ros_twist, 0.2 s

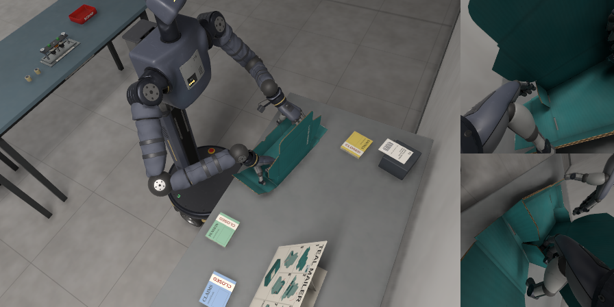R 523 -132 50, 52 -24 -82, 12 97 -20, 41, tips 15 9 117, 15 85 118, 6 44 74, -10 40 66, -21 39 60. L 506 123 84, 12 -1 -99, -99 7 -12, 96, tips 14 23 118, 21 -111 121, 4 -111 123, -12 -111 119, -28 -108 100. Base. Camera 837 -760 1255, -36 45 -82, 86 51 -10

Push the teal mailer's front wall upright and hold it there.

right_twist: {linear: {x: 0.000, y: 0.000, z: 0.000}, angular: {x: 0.00, y: 0.00, z: 0.00}}
right_gripper: {position: 0.042}
right_thumb: {thumb_x: 0.000, thumb_y: 0.000, thumb_z: 0.000}
right_index: {index_x: 0.000, index_y: 0.000, index_z: 0.000}
right_middle: {middle_x: -0.001, middle_y: 0.001, middle_z: -0.005}
right_ring: {ring_x: 0.000, ring_y: 0.000, ring_z: 0.000}
right_little: {little_x: 0.000, little_y: 0.000, little_z: 0.000}
left_twist: {linear: {x: -0.004, y: 0.000, z: 0.004}, angular: {x: 0.00, y: 0.00, z: 0.00}}
left_gripper: {position: 0.096}
left_thumb: {thumb_x: 0.005, thumb_y: -0.013, thumb_z: 0.004}
left_index: {index_x: 0.000, index_y: 0.000, index_z: 0.000}
left_middle: {middle_x: 0.000, middle_y: 0.000, middle_z: 0.000}
left_ring: {ring_x: 0.000, ring_y: 0.000, ring_z: 0.000}
left_little: {little_x: 0.000, little_y: 0.000, little_z: 0.000}
cmd_vel: {linear: {x: 0.000, y: 0.000}, angular: {z: 0.00}}
